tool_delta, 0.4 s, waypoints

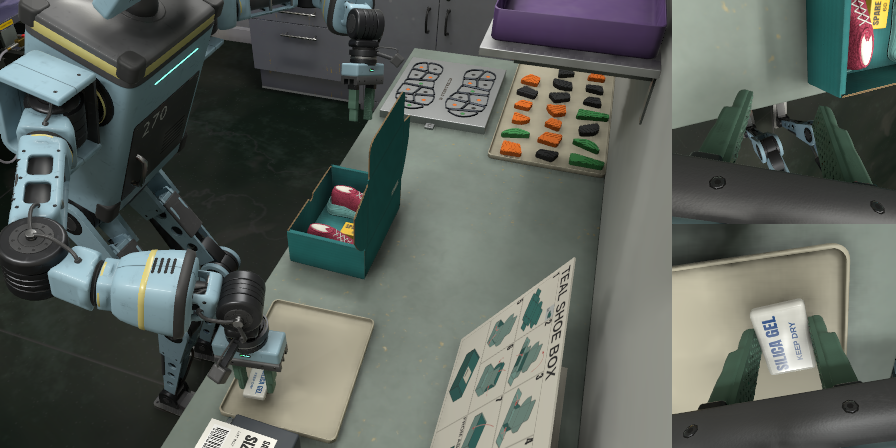R -164 913 648, 0 100 1, -98 0 20, 39. L 36 790 1317, -7 91 -42, -59 -37 -71, 50. Base. Camera 1751, -2 65 76, 100 3 0

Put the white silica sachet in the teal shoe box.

R450504426499500479495 L500500500
